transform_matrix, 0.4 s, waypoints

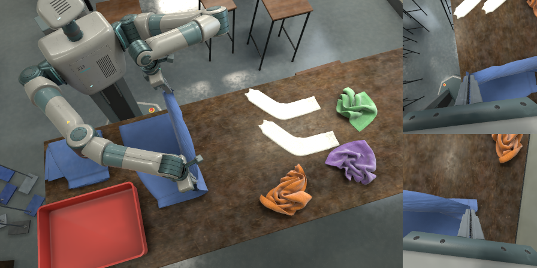R 796 55 173, 8 20 -98, 94 -35 0, 3. L 432 195 283, 8 20 -98, 94 -35 0, 4. Base. Camera 1048 -39 1238, -34 21 -91, 60 80 -4
right matrix: 0.344 0.935 0.082 0.796 0.913 -0.353 0.203 0.055 0.219 0.005 -0.976 0.173; gripper: 0.003
left matrix: 0.346 0.935 0.077 0.432 0.913 -0.354 0.204 0.195 0.218 0.000 -0.976 0.283; gripper: 0.004
base: 0.000 0.000 0.000

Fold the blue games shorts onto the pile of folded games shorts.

right matrix: 0.344 0.935 0.082 0.797 0.913 -0.354 0.203 0.055 0.219 0.005 -0.976 0.173; gripper: 0.002
left matrix: 0.345 0.935 0.075 0.431 0.913 -0.353 0.205 0.195 0.219 -0.002 -0.976 0.283; gripper: 0.000
